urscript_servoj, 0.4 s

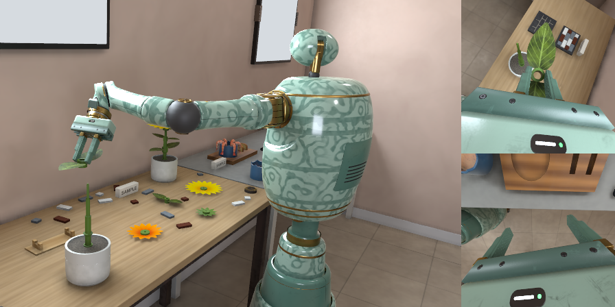R joints 66 -1 70 90 68 138 18, 405 -536 990, 0 0 -100, 49 -87 0, 110. L joints 85 91 -78 84 104 -137 -20, 290 731 1119, -33 55 -77, 85 52 0, 26. Torso joints 384. Base. Camera -810 1314 1508, 65 -71 -28, -71 -70 9
servoj([1.1585, -0.0090, 1.2144, 1.5767, 1.1848, 2.4019, 0.3228]) # right
rq_move(0) # right
servoj([1.4856, 1.5820, -1.3554, 1.4628, 1.8153, -2.3937, -0.3536]) # left
rq_move(195) # left
set_torso([0.384])
set_base([0.000, 0.000, 0.0000])

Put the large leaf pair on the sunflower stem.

servoj([1.4618, 1.7152, -1.3626, 1.5356, 1.7690, -2.2914, -0.4524]) # left
rq_move(209) # left
set_base([0.000, 0.000, 0.0001])
